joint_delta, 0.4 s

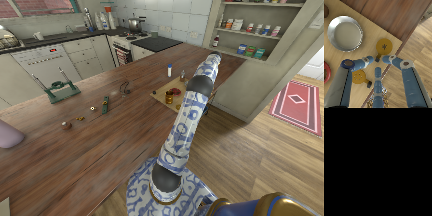R joints 75 42 1 55 3 64 103, 252 -629 72, 14 -29 -95, -99 -5 -13, 26, tips 0 -21 146, 18 10 146, -18 11 147. Torso joints 420. Base. Head -46 46. Camera -4 93 556, 48 -50 -72, -72 -69 0

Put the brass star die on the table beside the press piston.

R500501497560504440493500t500501500i500500500m500500500 B500500500 E501500
